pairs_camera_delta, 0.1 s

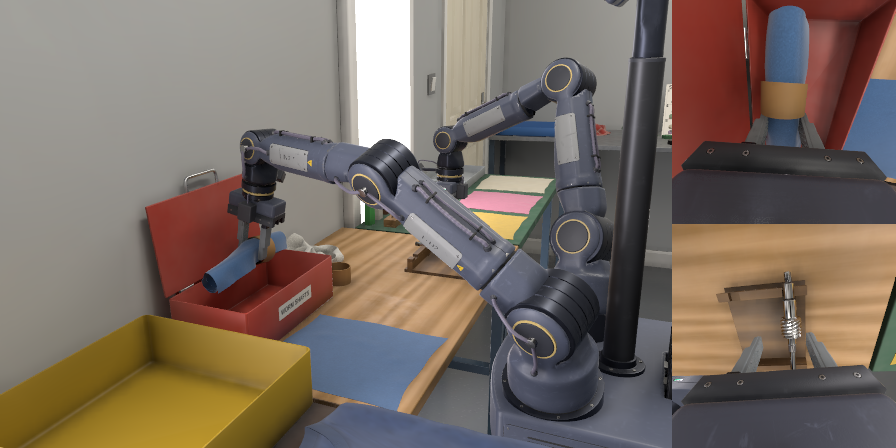R 286 7 1599, 1 97 22, 45 -20 87, 62. L -174 54 1305, -14 92 37, 88 28 -39, 39. Camera 560, -4 -96 -28

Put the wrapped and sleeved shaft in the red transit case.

R: position x=+4 y=+0 z=+5 rotation rx=+2.7 ry=+0.3 rz=-1.5 | L: position x=-9 y=+1 z=+3 rotation rx=+0.7 ry=-0.4 rz=+1.4 grip=-10
